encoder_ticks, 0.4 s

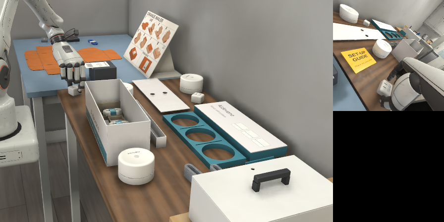R joints -64 40 86 -57 99 113, 394 434 39, 0 0 -100, 36 -93 0, 36, tips 21 27 176, 21 106 178, 9 62 105, -14 57 94, -30 56 85. Torso joints 472. Base. Camera 119 -1203 655, 37 84 -41, 92 -38 5
1318,2499,3029,1404,3176,3334,36,21,27,176,21,106,178,9,62,105,-14,57,94,-30,56,85,472,0,0,2048

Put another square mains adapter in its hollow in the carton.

1318,2499,3029,1404,3176,3334,27,21,33,177,21,99,178,9,62,105,-14,57,94,-30,56,84,472,0,0,2048
